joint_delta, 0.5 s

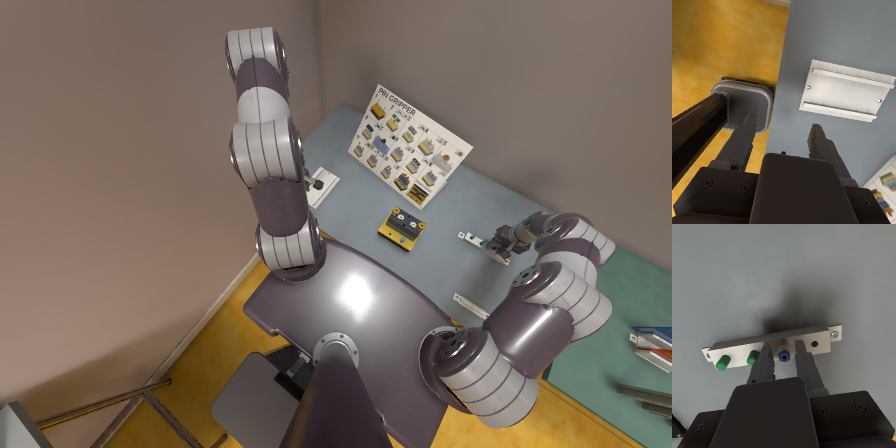R joints 13 77 21 47 0 35 -13, 544 -299 43, 0 0 -100, 0 -100 0, 28. L joints 44 35 32 114 -5 -2 50, 264 386 149, 1 0 -100, 100 0 1, 66. Torso joints 912. Base. Camera -10 34 913, 31 22 -92, 57 -82 0

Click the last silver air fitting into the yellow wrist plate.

R498483507513499498502472 L500501500500500500500500 B500500500
